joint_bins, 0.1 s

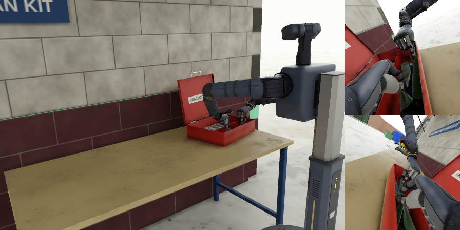R joints 54 35 -63 65 123 -66 -78, 557 -119 107, -11 38 -92, 8 92 38, 0, tips 15 41 125, 22 55 126, 7 45 63, -10 43 56, -22 42 51. L joints 85 25 -125 76 3 17 97, 570 4 90, -8 -36 -93, -51 82 -27, 0, tips 15 -39 125, 16 -52 126, 7 -45 63, -11 -43 56, -22 -42 51. Torso joints 782. Base. Camera -775 1375 697, 80 -54 -25, -56 -82 -4

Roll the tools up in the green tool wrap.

128 128 128 128 128 128 128 1 128 128 128 128 128 128 128 128 128 128 128 128 128 128 128 127 128 129 126 128 129 127 1 128 128 128 128 128 128 128 128 128 128 128 128 128 128 128 128 128 128 128
